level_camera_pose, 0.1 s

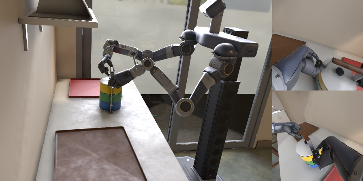R -121 513 1525, 50 71 -49, -70 0 -71, 13, tips 15 26 124, 16 65 125, 6 43 74, -10 40 66, -21 39 59. L -91 512 1356, -50 71 50, 70 -1 71, 12, tips 15 -28 124, 16 -66 125, 6 -43 74, -10 -40 66, -21 -39 59. Base. Camera 706, 3 37 93, 100 -9 0
R470628631550571451430500429013t500500500i500500500m500500500r500500500l500500500 L477628589450571550570499571012t500500500i500500500m500500500r500500500l500500500 B500500500

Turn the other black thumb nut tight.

R470628631550571451430500429000t501516496i502485496m500500497r500500497l501500497 L477628589450571550570499571000t500499500i499499500m500500501r499500500l500500501
